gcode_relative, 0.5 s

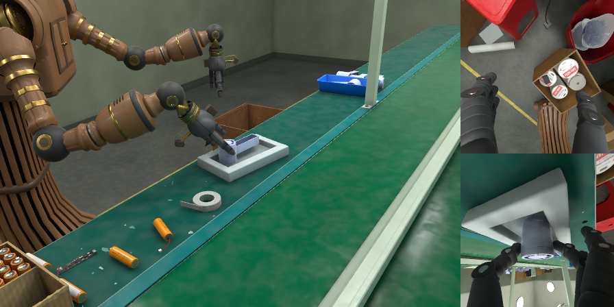R 657 -376 812, 62 16 -77, -25 97 0, 49, tips 0 -34 145, 23 78 145, 0 33 147, -23 78 145. L 699 236 812, 0 0 -100, 0 -100 0, 126, tips 0 76 145, 23 -74 147, 0 -74 147, -23 -74 147. Camera 548 -1466 1307, 10 90 -43, 99 -13 -5

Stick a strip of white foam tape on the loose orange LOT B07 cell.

T1 G91 G1 X0.0 Y0.0 Z0.0 A0.0 B0.0 C0.0 S67.4
T1 M100 (thumb) 0.0 -9.2 0.0
T1 M100 (index) 0.0 17.0 -9.9
T1 M100 (middle) 0.0 10.1 0.2
T1 M100 (ring) 0.0 15.0 -9.1
